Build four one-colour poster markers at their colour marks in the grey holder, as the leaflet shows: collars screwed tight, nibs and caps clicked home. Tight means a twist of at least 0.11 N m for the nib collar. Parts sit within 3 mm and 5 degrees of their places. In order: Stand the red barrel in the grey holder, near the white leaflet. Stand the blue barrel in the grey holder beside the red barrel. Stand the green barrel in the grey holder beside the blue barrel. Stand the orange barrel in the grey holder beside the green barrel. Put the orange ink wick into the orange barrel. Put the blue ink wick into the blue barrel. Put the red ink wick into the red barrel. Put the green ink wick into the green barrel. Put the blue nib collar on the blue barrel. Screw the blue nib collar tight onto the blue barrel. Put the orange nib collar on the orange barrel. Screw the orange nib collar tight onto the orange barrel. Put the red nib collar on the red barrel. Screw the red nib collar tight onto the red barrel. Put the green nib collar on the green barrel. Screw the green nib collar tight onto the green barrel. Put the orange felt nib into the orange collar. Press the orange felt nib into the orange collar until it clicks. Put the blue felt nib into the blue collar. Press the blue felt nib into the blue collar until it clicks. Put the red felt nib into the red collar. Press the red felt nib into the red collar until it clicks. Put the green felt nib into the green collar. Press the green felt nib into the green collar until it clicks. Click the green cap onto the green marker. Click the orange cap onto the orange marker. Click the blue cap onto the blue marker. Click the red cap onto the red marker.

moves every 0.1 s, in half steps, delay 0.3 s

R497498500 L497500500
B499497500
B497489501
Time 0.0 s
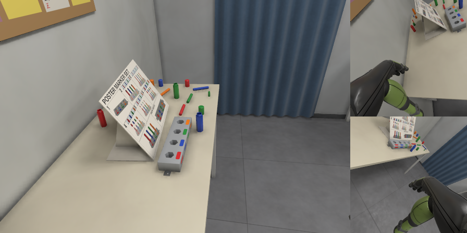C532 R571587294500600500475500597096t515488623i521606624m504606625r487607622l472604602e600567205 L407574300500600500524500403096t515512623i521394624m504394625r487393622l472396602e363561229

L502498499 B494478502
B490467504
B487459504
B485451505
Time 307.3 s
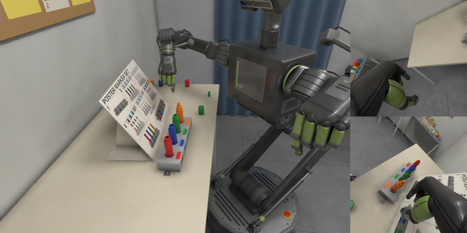C532 R486604485500600500493500400014t515527625i515567626m506544574r490540566l478539559e502576576 L557572337500600500593500536027t515483625i515425625m506456574r490459566l479461559e632577343

R460514596502528499500e571534529
R456514594501528502500e560532522
R453516591501528502500
R449518589500530500500
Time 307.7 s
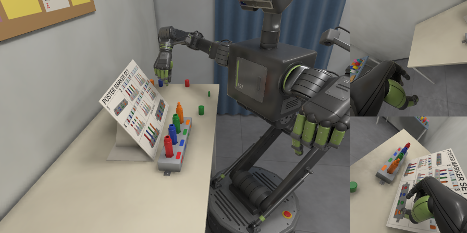C532 R480606506500600500471500404014t515527625i515567626m507544574r490540566l478539559e521583587 L557572337500600500593500536027t515483625i515425625m506456574r490459566l479461559e632577343

R446518585500530500500
R440518581501528502500
R435520578503528500500
R432520575503528500500e500502500
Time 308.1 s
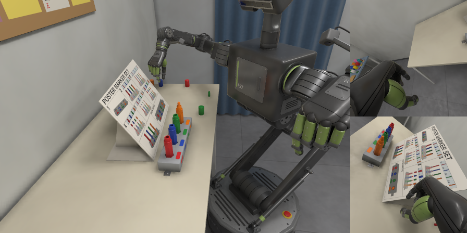C532 R470610527499600500450499413014t515527625i515567626m507544574r490540566l478539559e534588591 L557572337500600500593500536027t515483625i515425625m506456574r490459566l479461559e632577343

R427520569501528502500e487498497
R422520565500530503500e481494495
R419522559500530500500e471490493
R414520556500530500500e460486489
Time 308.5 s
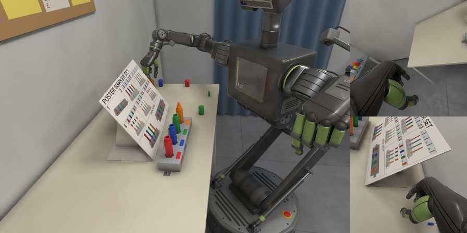C532 R457615545499600501433500426014t515527625i515567626m507544574r490540566l478539559e536588592 L557571337500600500593500536027t515483625i515425625m506456574r490459566l479461559e632577343

R410522549501528502500e450488484
R407520544501528502500
R407518539501528502500
R406518534501528502500
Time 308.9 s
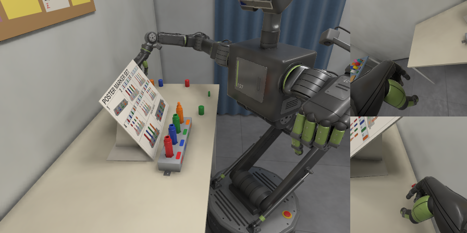C532 R439620559500600501418500443014t515527625i515567626m507544574r490540566l478539559e530586590 L557572337500600500593500536027t515483625i515425625m506456574r490459566l479461559e632577343

R411518527501524502500
R423514520501516502500
R454506510501508502500
hold
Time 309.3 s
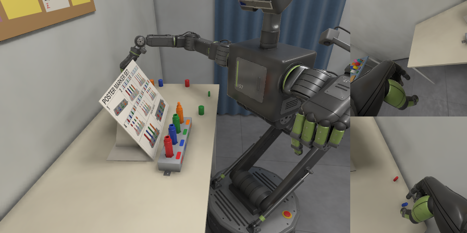C532 R420625569500600501408501461014t515527625i515567626m507544574r490540566l478539559e516583585 L557572337500600500593500536027t515483625i515425625m506456574r490459566l479461559e632577343

hold
hold
R500498497
hold
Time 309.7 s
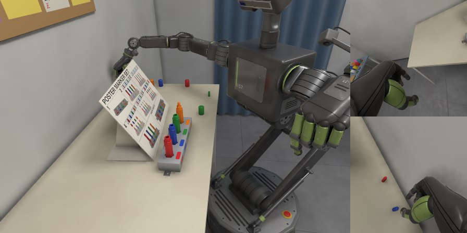C532 R412626572500600502406501466014t515527625i515567626m507544574r490540566l478539559e508581580 L557572337500600500593500536027t515483625i515425625m506456574r490459566l479461559e632577343

R499500496
hold
hold
hold
R503510503
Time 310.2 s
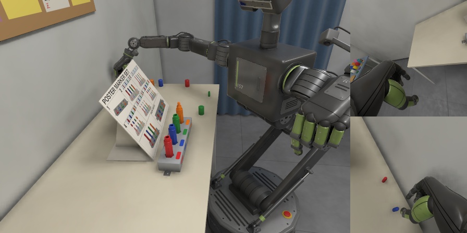C532 R411626571500600502406500466014t515527625i515567626m507544574r490540566l478539559e508581580 L557572337500600500593500536027t515483625i515425625m506456574r490459566l479461559e632577343

R505522506498502501500
R505530506497502500500
R504530505t500506500i500495500
R501534502
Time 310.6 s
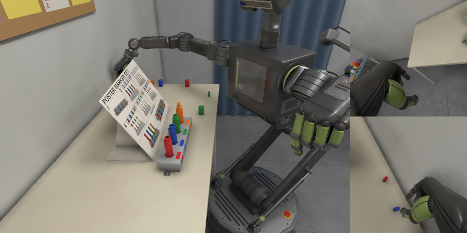C532 R412629572499600502406500467014t515527625i515567626m507544574r490540566l478539559e508582580 L557572337500600500593500536027t515483625i515425625m506456574r490459566l479461559e632577343

R500536500500502500500t500506500i500494500
R500532497t500505500i501494500
R500526497t500505500i501494500
R500514497t500505500i501494500
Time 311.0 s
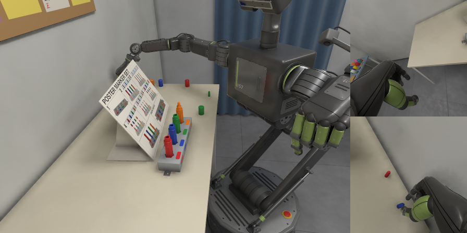C532 R413636573500600501406500467007t515532625i515563626m507544574r490540566l478539559e509582581 L557572337500600500593500536027t515483625i515425625m506456574r490459566l479461559e632577343

R500504500t500502499i500497499
Rt501506497i501494497m500500499r500501499l500500499
Rt501511496i502490496m500500497r500500497l501500497
Rt501513496i502489496
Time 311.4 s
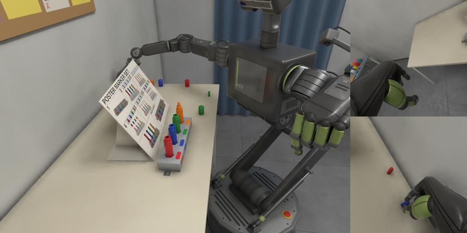C532 R412640573500600501405500468001t515535625i516558626m506544574r490540566l478539559e508583580 L557572337500600500593500536027t515483625i515425625m506456574r490459566l479461559e632577343

R502496499m500500497r500500497
R502480499m500500497r500500497l501500498
R504460499t501511496m500500497l501500498
R526440491m500500497r500500497l500500498
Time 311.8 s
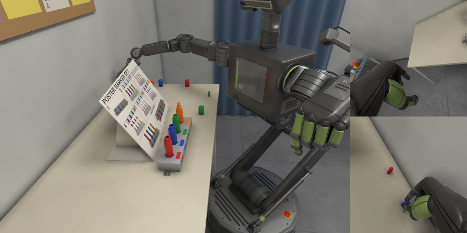C532 R412641573500600501405500468000t515536624i516558625m507544571r490540563l479539557e508583580 L557572337500600500593500536027t515483625i515425625m506456574r490459566l479461559e632577343

R554430484m500500497r500500497l500500498
R570428475
R577428467t501510497m500500497r500501498l500501498
R576434460e551514520
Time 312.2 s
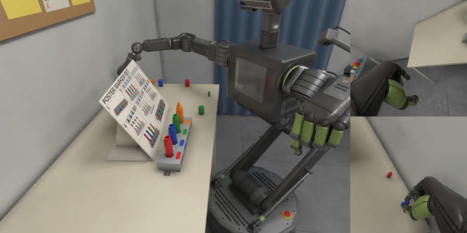C532 R418629571500600501405500468000t515536624i516558625m507544567r490540560l479539554e515583584 L557572337500600500593500536027t515483625i515425625m506456574r490459566l479461559e632577343

R577440454502500499500m500500497r500501498l500501498e544518515
R577446446
R576450439
R574454433t502511497m500501499r499502499l500501499
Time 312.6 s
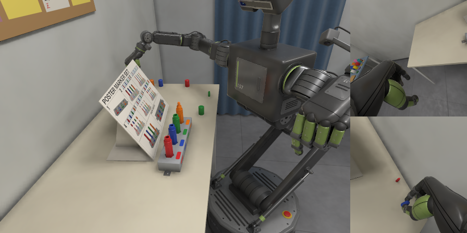C532 R433617563499600501405500468000t515536624i516558625m507544565r490541558l479540552e524584589 L557572337500600500593500536027t515483625i515425625m506456574r490459566l479461559e632577343

R572458430
R569464424
R567468421
R564472415
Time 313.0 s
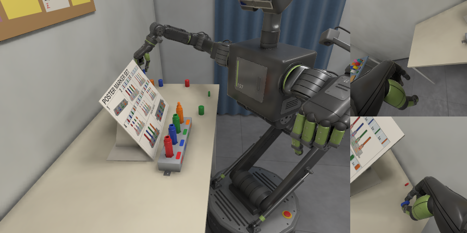C532 R449606549499600501405500468000t515536624i516558625m507545563r490542556l478541551e531586591 L557572337500600500593500536027t515483625i515425625m506456574r490459566l479461559e632577343

R562476412
R556480409
R552484407
R547488403
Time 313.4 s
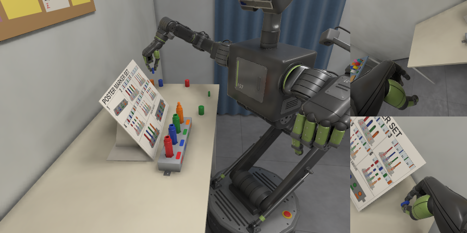C532 R463599531499600501405500468000t516536624i516558625m507545563r490542556l478542551e530585591 L557572337500600500593500536027t515483625i515425625m506456574r490459566l479461559e632577343

R544492400499500498500
R542494400
R536496400e411450428
R532500398
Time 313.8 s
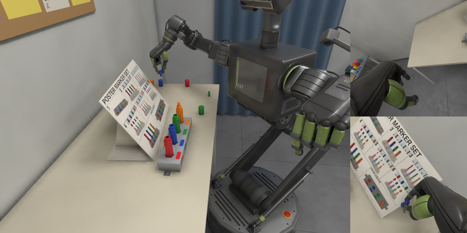C532 R474595510500600501405500467000t516536624i516558625m507545563r490542556l478542551e517581586 L557572337500600500593500536027t515483625i515425625m506456574r490459566l479461559e632577343

R528502396
R524506394
R521508394
R517510392497498500500
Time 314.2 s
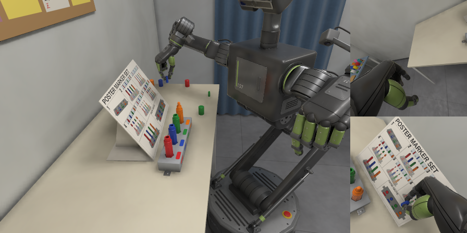C532 R482595488500600501405501467000t516536624i516558625m507545563r490542556l478542551e497571570 L557572337500600500593500536027t515483625i515425625m506456574r490459566l479461559e632577343

R512514393e461472384
R508514397
R507516396
R501518395
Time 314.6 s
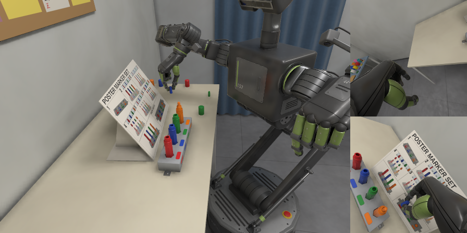C532 R485597464501600501406501467000t516536624i516558625m507545563r490542556l478542551e482562545 L557572336500600500593500536027t515483625i515425625m506456574r490459566l479461559e632577343

R497520396
R493520404497500500500
R493520417
R496510454e505500459
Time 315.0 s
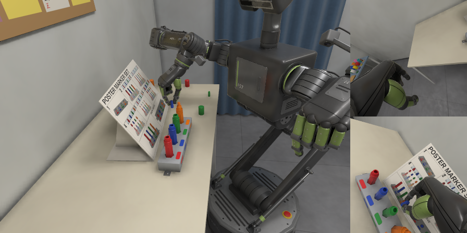C532 R486601440500600501406501467000t516536624i516558625m507545563r490542556l478541551e477559520 L557572336500600500593500536027t515483625i515425625m506456574r490459566l479461559e632577343

R498502488
hold
hold
hold
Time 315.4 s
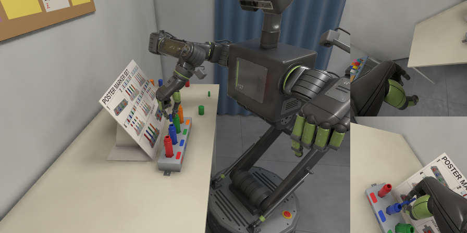C532 R484605425500600501406501467000t516536624i516558625m507545563r490542556l478542551e477561504 L557572336500600501593500536027t515483625i515425625m506456574r490459566l479461559e632577343

hold
R501498504
hold
R501496504
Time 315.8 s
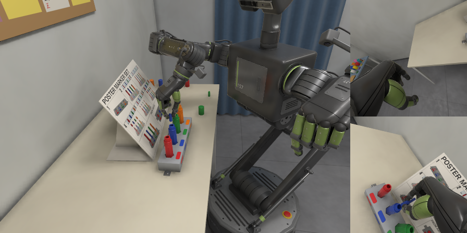C532 R484605426500600500406500467000t516536624i516558625m507545563r490542556l478542551e477560504 L557572336500600500593500536027t515483625i515425625m506456574r490459566l479461559e632577343

hold
hold
hold
R501510504498500501500
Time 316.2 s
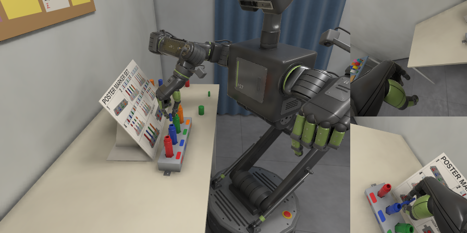C532 R484604426500600500406500467000t516536624i516558625m507545563r490542556l478542551e477560504 L557572336500600500593500536027t515483625i515425625m506456574r490459566l479461559e632577343

R504518505497500503500
R504520505497500503500
R503518503
R500516503498500501500
R500514503
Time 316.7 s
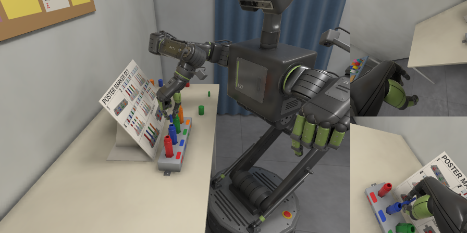C532 R485607426499600499406499467000t516536624i516558625m507545563r490542556l478542551e476562505 L557572336500600500593500536027t515483625i515425625m506456574r490459566l479461559e632577343

R500516503
R500516503t502508497i501492497
R500510503t500503499i500497499
Rt500499500i500501500
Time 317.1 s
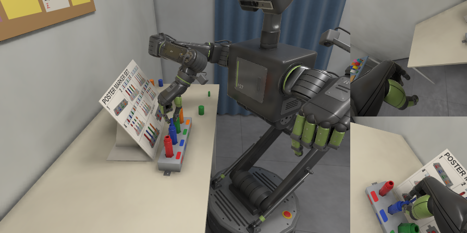C532 R485611426498600498406498467000t516536624i516558625m507545563r490542556l478542551e476564505 L557572336500600500593500536027t515483625i515425625m506456574r490459566l479461559e632577343

Rt500497500i500503500
Rt500496500i500504500
hold
Rm500500502r500499501l500499501
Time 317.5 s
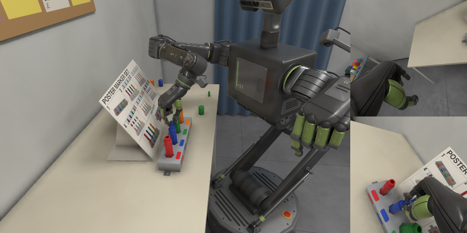C532 R485613426498600498406498467002t516535624i516559625m507545563r490542556l478542551e476565505 L557572336500600500593500536027t515483625i515425625m506456574r490459566l479461559e632577343

Rr500497503
R501496502i499500500m500499507r500498506l500499504
R500488500m500499504
R498480501m499499507l501499506
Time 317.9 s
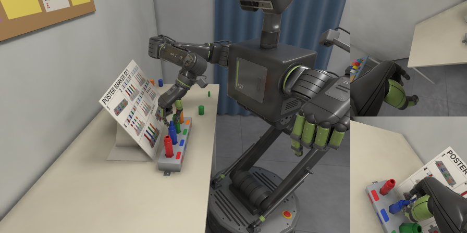C532 R485613427498600498406498467007t516532624i516562625m507545563r490542557l478541551e476565505 L557572336500600500593500536027t515483625i515425625m506456574r490459566l479461559e632577343

Rm499500505r500500502
R500494503t499499500m500500505r500500502l500500503
Rr500500502l500500502
Rt500504500i501495500m500500502r500500503
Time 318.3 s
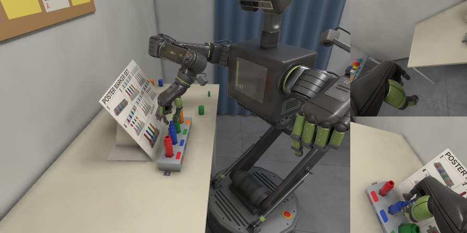C532 R485611426498600498406498467007t516531624i515563625m506543570r490540562l478540556e476564505 L557572336500600500593500536027t515483625i515425625m506456574r490459566l479461559e632577343

Rl501499501
Ri501495500
Rt499504500i500495500
Rt499504500i500495500
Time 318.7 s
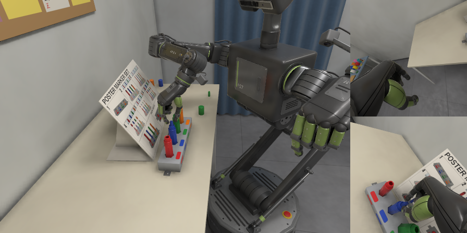C532 R485610426498600498406498467005t515532624i516560626m506544574r490540565l478539559e476564505 L557572336500600500593500536027t515483625i515425625m506456574r490459566l479461559e632577343

Rt500501500i500498500
Rt501505498i501495497m500500499r500500499
Rt502509497i502491496m500500497r500500497l501500498
Rt502511496i502489496
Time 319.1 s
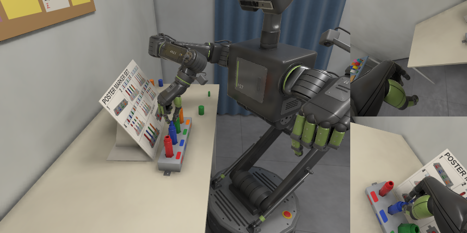C532 R485610426498600498406498467000t515535625i516557626m506544574r490540566l479539559e476564505 L557572336500600500593500536027t515483625i515425625m506456574r490459566l479461559e632577343

Rt501511496m500500497r500500497l501500497
R501502502m500500497r500500497l501500497
R501508502m500500497
R500514503m500500497r500500497l500500498
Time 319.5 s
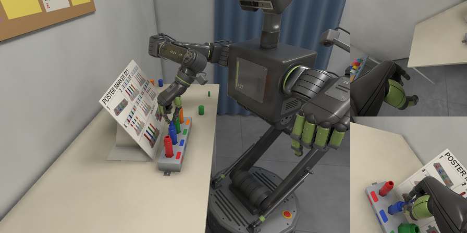C532 R485610426498600498406498467000t515536624i516556625m506544571r490540563l479539557e476564505 L557572336500600500593500536027t515483625i515425625m506456574r490459566l479461559e632577343

R500520503m500500497r500501497l500500498
R501520504
R501520504t502510497m500500497r500501498l500501498
R500512503
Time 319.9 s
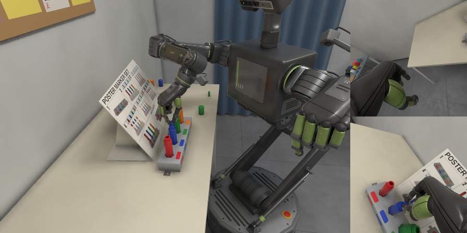C532 R485611426498600497406497467000t515537623i516556625m506544568r490540560l479539554e476565505 L557572337500600500593500536027t515483625i515425625m506456574r490459566l479461559e632577343

R500498503t502510497i502489496m500500497r500501498
R500488503
R500478503t501510497m500501498r500501499l500501499e504484499
R500476503t500507498i500493497r500501499e506482498
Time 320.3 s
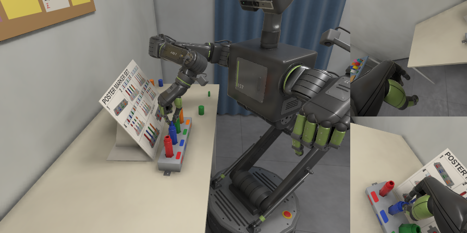C532 R485611426498600498406497467000t515537623i516556625m506544565r490541558l479540553e476565505 L557572337500600500593500536027t515483625i515425625m506456574r490459566l479461559e632577343

Rt500504499i500496499m500501500r499501500l500501500
Rm500500502r499501501
Rt501505499m500499503r500500502l501500502
hold
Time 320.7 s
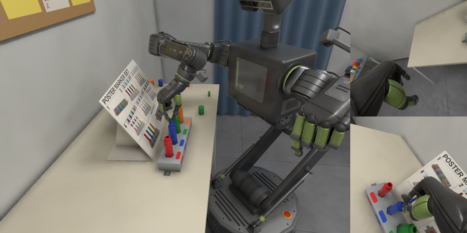C532 R485608426498600498406498467000t515536624i516555625m506545563r490542557l478541552e476562505 L557572336500600500593500536027t515483625i515425625m506456574r490459566l479461559e632577343

hold
R501502502
R501510502m500500501r500500501
R500514503t500502499i500498499
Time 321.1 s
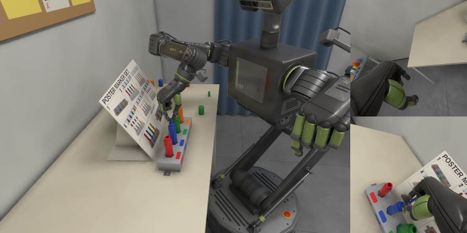C532 R485608426498600498406498467000t515536624i516556626m506544566r490542558l479541553e476562505 L557572336500600500593500536027t515483625i515425625m506456574r490459566l479461559e632577343

R500510503t500499500i500501500m500500499r500500499
R500504503t500498500i500502500m500500499r500500499
R500500503500502500500t500496500i500504500
Rt500492500i499509500m500500502r500500502l500499502
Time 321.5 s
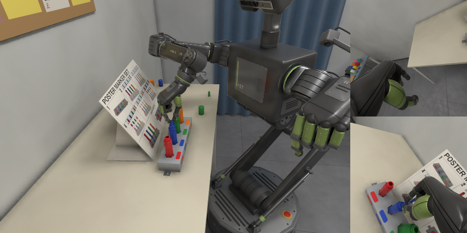C532 R485610426498600498406498467000t515535624i516556626m506544567r490542559l479541554e476563505 L557572336500600500593500536027t515483625i515425625m506456574r490459566l479461559e632577343

R501498502500500500500t500497500i499506500r500498503
R500482503t500495500i499507500m500500502r500497504
R498458504i499503500m500500502r500498503l500500502
R479448518m500500502l500500502
